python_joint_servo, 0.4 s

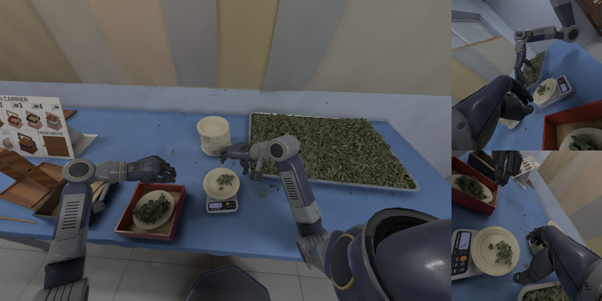R joints 39 25 -41 111 43 -86 -30, 479 -128 879, 18 8 -98, 66 73 18, 82, tips 15 -1 124, 21 95 125, 4 95 125, -12 96 122, -27 95 107. L joints 51 35 -49 92 93 -89 -73, 454 112 901, 15 -49 -86, 1 87 -50, 4, tips 15 -37 125, 23 -56 126, 6 -56 125, -10 -40 66, -22 -39 60. Torso joints 521. Base. Head -12 47. Camera 111 -16 1382, 67 -14 -73, -21 -98 0
right.servo_j([0.678, 0.433, -0.708, 1.934, 0.748, -1.495, -0.523])
right.gripper.move(0.082)
right.move_thumb(0.015, -0.001, 0.124)
right.move_index(0.021, 0.095, 0.125)
right.move_middle(0.004, 0.095, 0.125)
right.move_ring(-0.012, 0.096, 0.122)
right.move_little(-0.027, 0.095, 0.107)
left.servo_j([0.888, 0.611, -0.856, 1.600, 1.623, -1.550, -1.269])
left.gripper.move(0.004)
left.move_thumb(0.015, -0.037, 0.125)
left.move_index(0.023, -0.056, 0.126)
left.move_middle(0.006, -0.056, 0.125)
left.move_ring(-0.010, -0.040, 0.066)
left.move_little(-0.022, -0.039, 0.060)
torso.move(0.521)
base.move(0.000, 0.000, 0.000)
head.move(-0.209, 0.819)

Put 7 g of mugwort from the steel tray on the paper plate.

right.servo_j([0.723, 0.682, -0.619, 1.712, 0.870, -1.655, -0.606])
right.move_little(-0.028, 0.096, 0.106)
left.servo_j([0.888, 0.611, -0.857, 1.601, 1.623, -1.551, -1.269])
left.move_thumb(0.015, -0.038, 0.125)
left.move_ring(-0.010, -0.039, 0.066)
left.move_little(-0.021, -0.039, 0.060)
